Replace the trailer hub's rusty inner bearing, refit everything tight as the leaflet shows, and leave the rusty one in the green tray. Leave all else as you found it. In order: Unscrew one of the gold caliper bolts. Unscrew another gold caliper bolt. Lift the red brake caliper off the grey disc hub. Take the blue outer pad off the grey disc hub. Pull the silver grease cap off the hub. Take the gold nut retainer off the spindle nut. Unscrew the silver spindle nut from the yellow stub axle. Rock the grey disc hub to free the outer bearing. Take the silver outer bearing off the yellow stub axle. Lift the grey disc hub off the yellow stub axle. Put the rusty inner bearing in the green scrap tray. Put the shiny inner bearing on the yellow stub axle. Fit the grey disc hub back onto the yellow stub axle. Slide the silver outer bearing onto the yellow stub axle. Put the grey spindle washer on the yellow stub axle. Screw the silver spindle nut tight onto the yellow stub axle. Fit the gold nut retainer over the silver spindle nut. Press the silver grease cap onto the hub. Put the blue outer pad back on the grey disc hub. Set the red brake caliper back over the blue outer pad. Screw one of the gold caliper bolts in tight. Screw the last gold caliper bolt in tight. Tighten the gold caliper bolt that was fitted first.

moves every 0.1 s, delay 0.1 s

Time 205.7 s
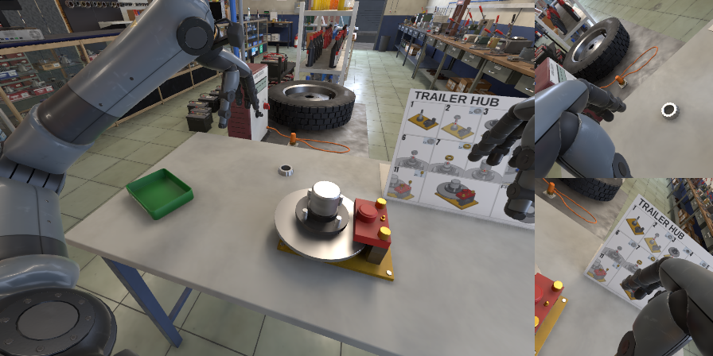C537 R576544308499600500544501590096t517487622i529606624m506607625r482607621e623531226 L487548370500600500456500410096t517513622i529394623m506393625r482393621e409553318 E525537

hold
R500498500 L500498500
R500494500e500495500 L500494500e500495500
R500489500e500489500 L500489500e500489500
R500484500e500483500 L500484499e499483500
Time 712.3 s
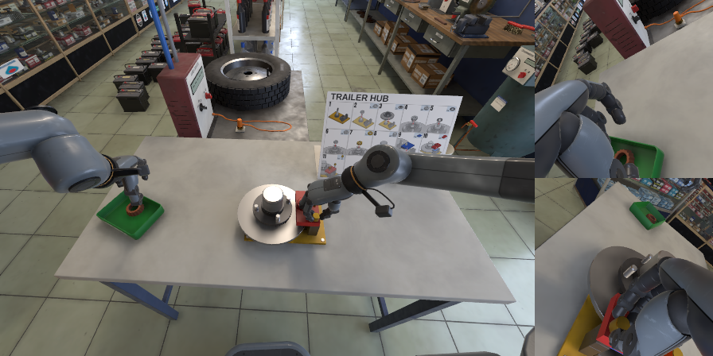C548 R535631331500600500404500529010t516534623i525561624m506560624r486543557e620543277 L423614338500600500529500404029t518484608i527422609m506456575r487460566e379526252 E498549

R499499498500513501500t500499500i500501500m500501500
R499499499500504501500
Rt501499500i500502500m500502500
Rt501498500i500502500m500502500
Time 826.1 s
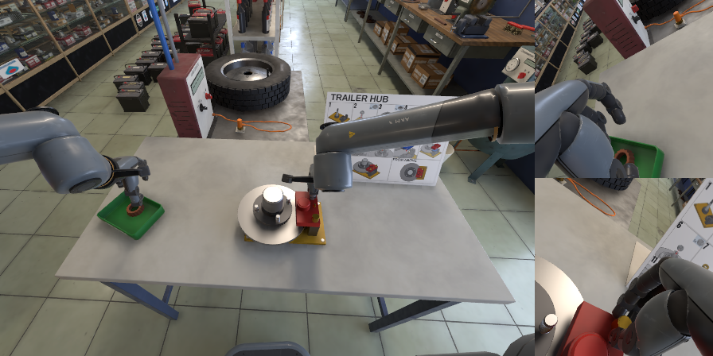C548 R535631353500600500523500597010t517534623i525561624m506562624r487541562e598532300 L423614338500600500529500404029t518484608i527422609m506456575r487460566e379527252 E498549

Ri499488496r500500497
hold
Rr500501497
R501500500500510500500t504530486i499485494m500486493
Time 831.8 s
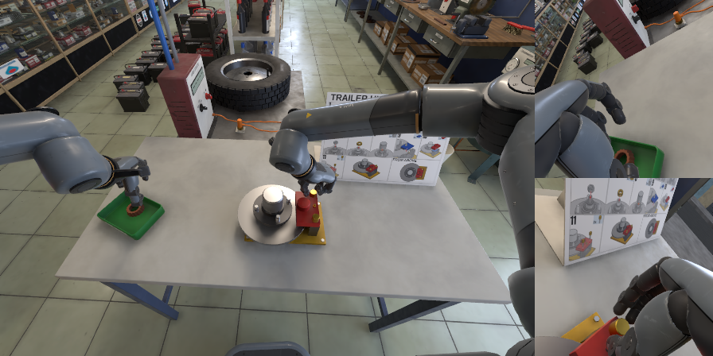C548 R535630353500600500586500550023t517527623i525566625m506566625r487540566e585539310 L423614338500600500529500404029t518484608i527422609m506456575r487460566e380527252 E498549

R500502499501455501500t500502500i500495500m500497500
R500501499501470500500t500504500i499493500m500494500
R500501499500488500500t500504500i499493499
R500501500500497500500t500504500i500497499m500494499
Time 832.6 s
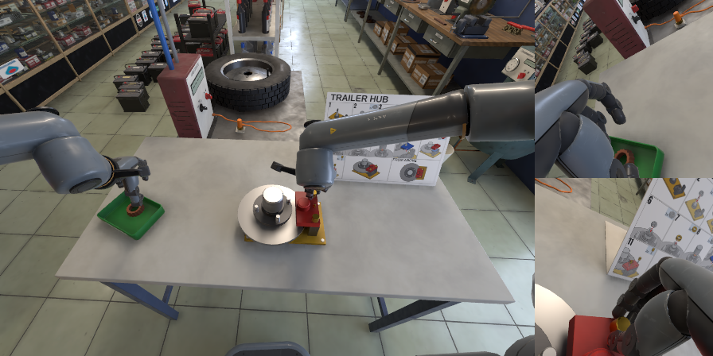C548 R535631353500600500554500584012t517532624i525561625m506561625r487540566e593535305 L423614338500600500529500404029t518484608i527422609m506456575r487460566e379527252 E498549

Rt505535483i498479491m500482491r500500497
Rt507543475i498474488m500478487r500500497
Rt507543474m500478487r500500497
Rt507544474i498473488m500476487r500500497
Rt507541476i498474488m500477487r500500497
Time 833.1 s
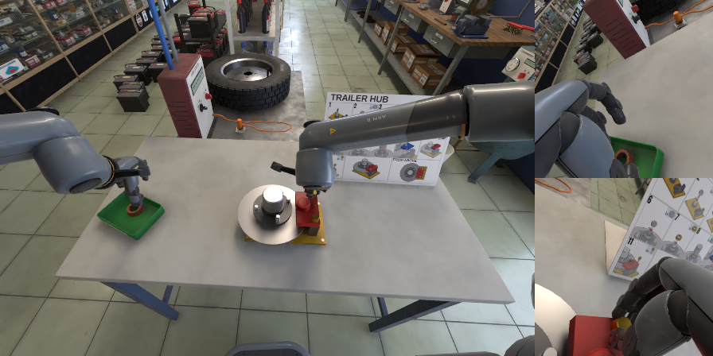C548 R535631353500600500555499584009t517534623i525560625m506560624r487540561e592535305 L423614338500600500529500404029t518484608i527422609m506456575r487460566e380527252 E498549

R500500500t505535482i498478491m500480490
R500500500499502501500t505532485i498480492m500482491r500501497
R500500500499514501500
R500500500499524500500
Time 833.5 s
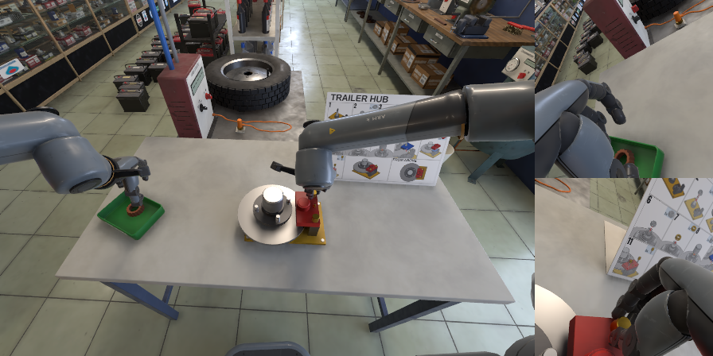C548 R535631353500600500558500581010t516533623i525559625m506560625r487541558e591536306 L423614338500600500529500404029t518484608i527422609m506456575r487460566e379527252 E498549

R500500500500517499500r500502499
R500500499500506500500t506537481i498478490m500480490
R500500499
Rm500480489
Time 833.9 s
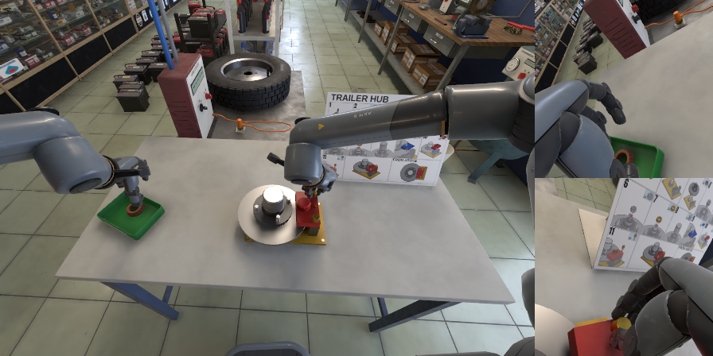C548 R535631353500600501573500568010t516533623i525559625m506560625r486543556e589537307 L423614338500600500529500404029t518484608i527422609m506456575r487460566e380527252 E498549

R500500499499502500500t508543476i498475488m500477487
R500501500499514500500t509544473i498474487m500476486
R500501500500524500500
R500501499500518500500
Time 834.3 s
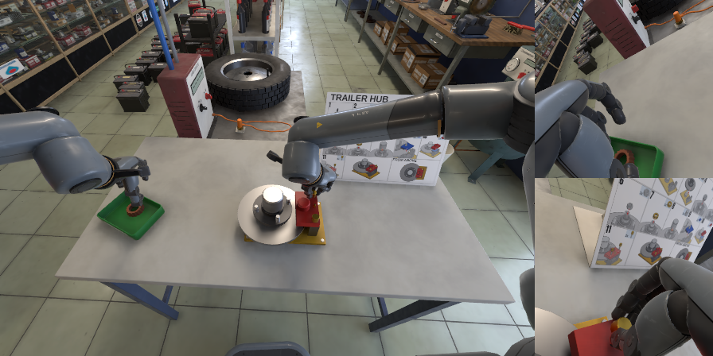C548 R535631353500600501582500557009t514533623i524558625m506560625r486543556e585539310 L423614338500600500529500404029t518484608i527422609m506456575r487460566e379527252 E498549

hold
hold
hold
R501501499499514500500t514544473i498476488
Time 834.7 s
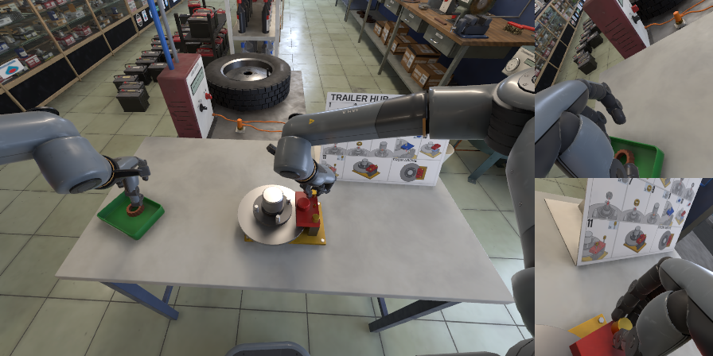C548 R535631353500600501588499548009t512533622i524557624m506560625r486543556e584540310 L423614338500600500529500404029t518484608i527422609m506456575r487460566e379527252 E498549

R501501499499525500500
R500501499499518501500
R500501499499507501500
hold
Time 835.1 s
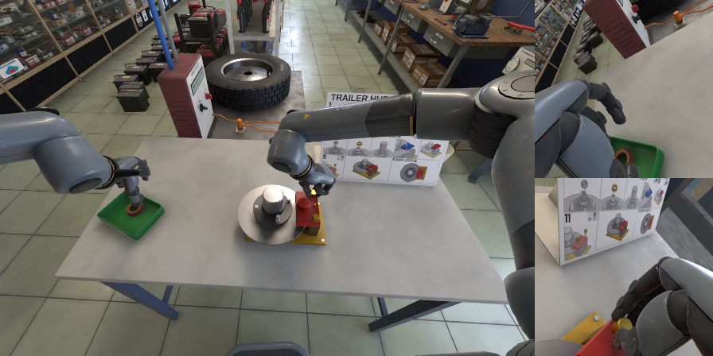C548 R535631353500600500596499526009t512533622i524557624m506560625r486543556e581543311 L423614338500600500529500404029t518484608i527422609m506456575r487460566e380527252 E498549

hold
R500501499500514500500t515545473m500475485
R500501499500525500500
R500501499499519501500
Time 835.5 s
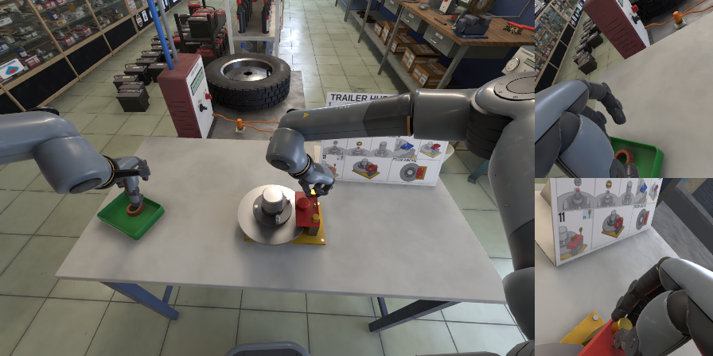C548 R535631353501600501599499513009t512533623i524557624m506560625r486543556e579545313 L423614338500600500529500404029t518484608i527422609m506456575r487460566e379527252 E498549

hold
Rt517545472
hold
Rt514536483i499483492m500480490
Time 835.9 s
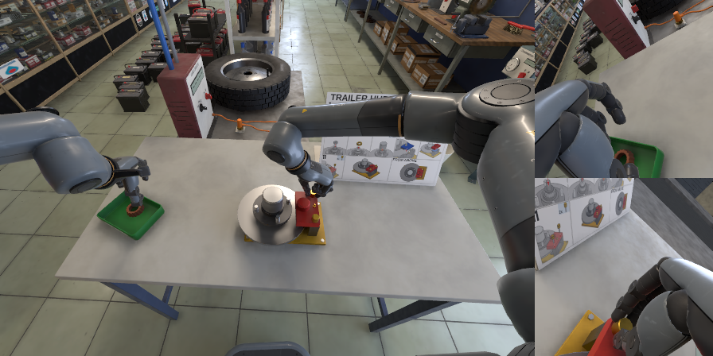C548 R535631353501600500600499502008t512533622i524556624m506561625r486543556e578546313 L423614338500600500529500404029t518484608i527422609m506456575r487460566e379527252 E498549

Rt505513496i499494498m500493497
Rt500499500i500501500m500501500
Rt500499500i500501500m500501500
Rt500499500i500502500m500501500
Rt500499500i500502500m500502500
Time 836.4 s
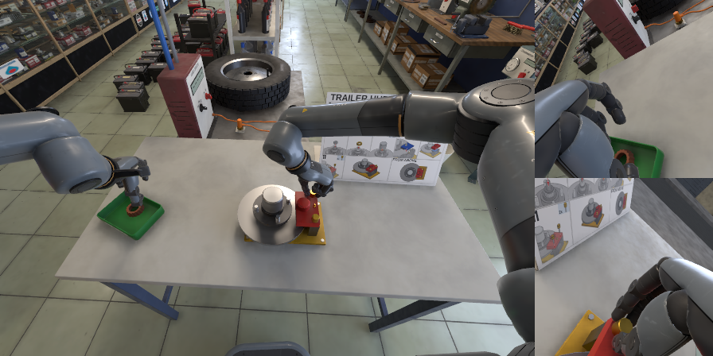C548 R535631353500600500600500502014t511531623i525559625m506563625r486543556e579546313 L423614338500600500529500404029t518484608i527422609m506456575r487460566e379527252 E498549

Rt501495500i501506500m500505500r500499502
R500501499t504495500i501508500m500507500r500499505
Rt504497501i501508500m500506500r500499505
Rt504500501i501506500m500501500r500499505
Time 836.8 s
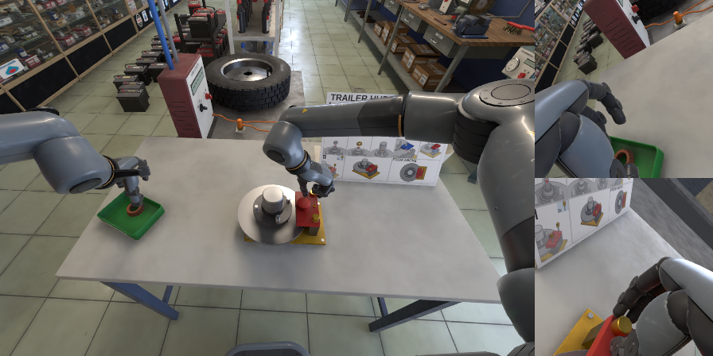C548 R535631353500600500600500502025t514526623i525567624m506569625r487542560e579546313 L423614338500600500529500404029t518484608i527422609m506456575r487460566e380527252 E498549

Ri500501500m500497500r500499505
Rt503501500i500498500r500499504
Rt503501500r500499503
hold
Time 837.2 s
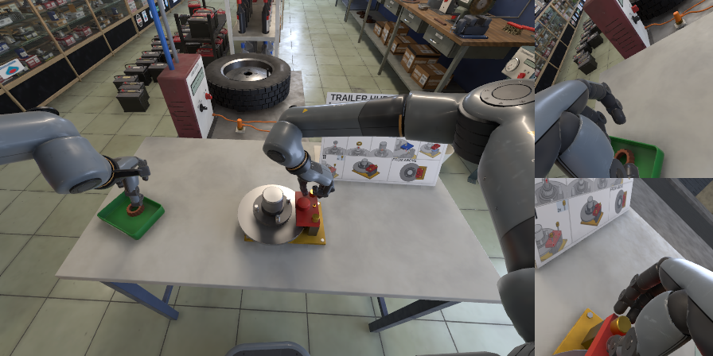C548 R535631353500600500600500502023t517527624i525567624m506567625r487540566e579546313 L423614338500600500529500404029t518484608i527422609m506456575r487460566e380527252 E498549

hold
R501501500501484500500e503489498
R500501500501467500500
R500501499500461500500
R501500498500463500500t499502500i500498500m500497500
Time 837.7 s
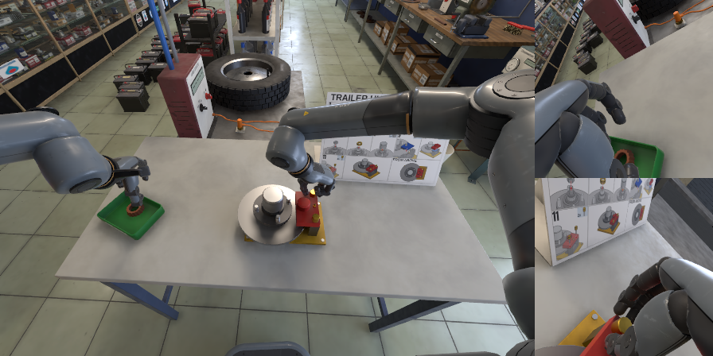C548 R535631353500600500595500533021t519528623i525566624m506566625r487540566e583540311 L423614338500600500529500404029t518484608i527422609m506456575r487460566e380527252 E498549

R501500498500476500500t498503500i500496500m500495500
R500500499500489500500t498504500m500495500
Rt499504500i500496500m500499500
R499501501500499500500t499499500i500496500
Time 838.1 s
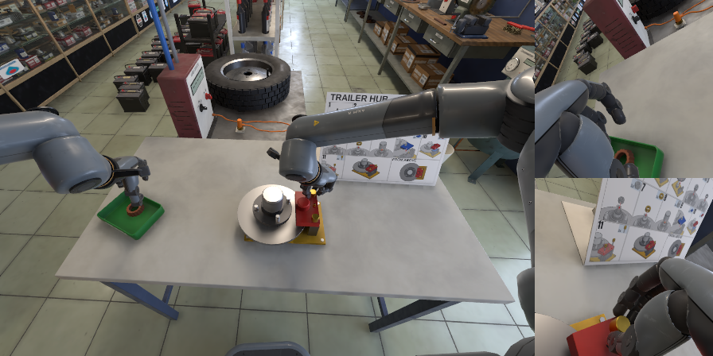C548 R535631353500600500580500560016t517531624i525563624m506563625r487540566e586538309 L423614338500600500529500404029t518484608i527422609m506456575r487460566e379527252 E498549

Rt500504499i500499500m500496499
Rt501511497i500496499m500492497r500500498
Rt503521493i499492497m500488495r500500497
Rt505535484i499483493m500480490r500500497
Rt507546472i498477489m500473485r500500497
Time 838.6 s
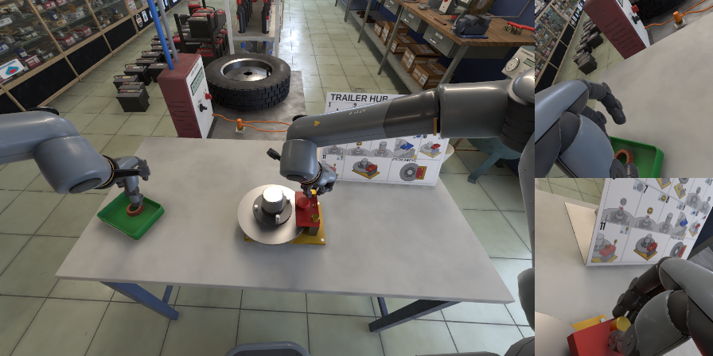C548 R535631353500600500580500560013t517533623i525561624m506564625r487540564e586538309 L423614338500600500529500404029t518484608i527422609m506456575r487460566e379527252 E498549

Rm500473484r500500497
Rt508546472i498477489m500471484r500500497
Rr500500497
hold
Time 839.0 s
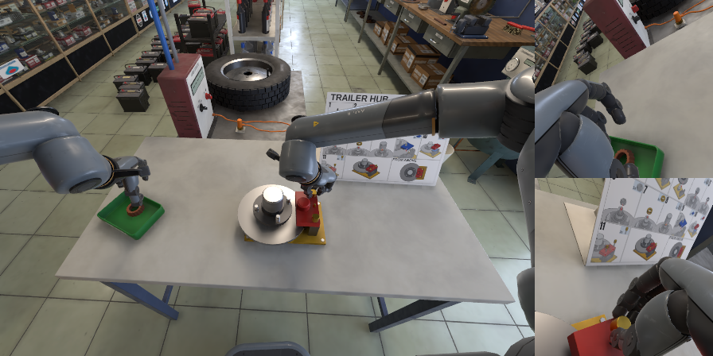C548 R535631353501600500580499560011t516534623i525560624m506564626r487540560e586538309 L423614338500600500529500404029t518484608i527422609m506456575r487460566e380527252 E498549

R500500501500502501500m500471483r500501498
R500500501500513501500
R500500501500523501500
R501500500500518501500t509541477i498481491m500473485r500501498
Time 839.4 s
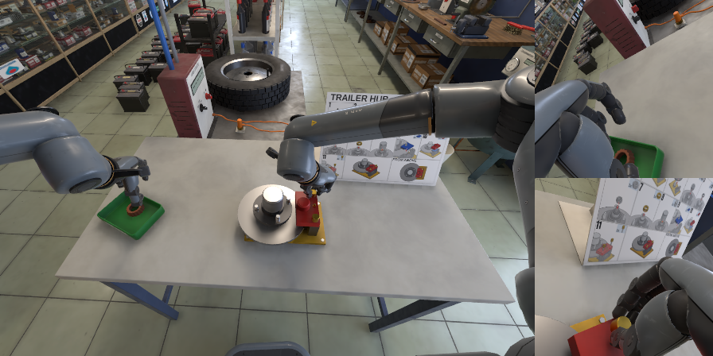C548 R535631353501600500587499549011t514534623i525560624m506564626r487541558e583540311 L423614338500600500529500404029t518484608i527422609m506456575r487460566e379527252 E498549

R501500500t510535483i499485494m500476488
Rt511534484i499486495r500501499
Rt512538480i499483493m500474486r500501500
R501500500499502501500t513544473i498479490m500471483
